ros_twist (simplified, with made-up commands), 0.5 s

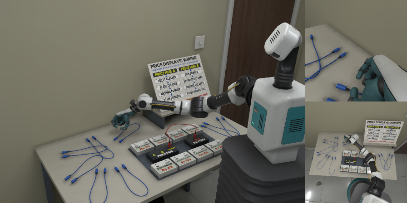R 552 -581 48, 32 39 -86, 77 -63 0, 10, tips 18 30 107, 18 65 108, 6 44 74, -10 40 66, -21 39 60. Base. Camera 719 861 899, -22 -88 -42, -97 24 2

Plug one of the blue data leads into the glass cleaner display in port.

twist: {linear: {x: 0.041, y: 0.030, z: -0.040}, angular: {x: 0.00, y: 0.00, z: -0.02}}
gripper: {position: 0.010}
thumb: {thumb_x: 0.000, thumb_y: 0.000, thumb_z: 0.000}
index: {index_x: 0.000, index_y: 0.000, index_z: 0.000}
middle: {middle_x: 0.000, middle_y: 0.000, middle_z: 0.000}
ring: {ring_x: 0.000, ring_y: 0.000, ring_z: 0.000}
little: {little_x: 0.000, little_y: 0.000, little_z: 0.000}
cmd_vel: {linear: {x: 0.000, y: 0.000}, angular: {z: 0.000}}
